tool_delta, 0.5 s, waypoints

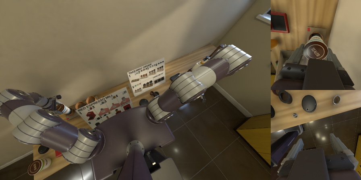R 435 704 297, 0 100 0, 91 0 40, 94. L -635 749 207, 1 100 0, -41 1 91, 78. Base. Camera 933, 0 89 46, 100 0 0

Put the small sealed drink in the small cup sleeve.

R500501500 L499498530500500500494 B500500500
